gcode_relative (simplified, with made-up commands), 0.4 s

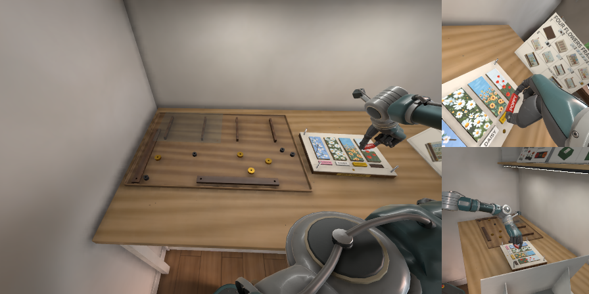R 132 -752 106, 1 1 -100, -42 -91 -1, 27, tips 15 18 124, 15 76 125, 6 45 63, -10 42 56, -22 42 51. Base. Head -38 46. Camera 113 -56 560, 55 -42 -72, -61 -79 0

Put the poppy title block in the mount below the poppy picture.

G91 G1 X-55.3 Y-21.8 Z-35.6 A-0.3 B0.1 C-15.2 S12.0
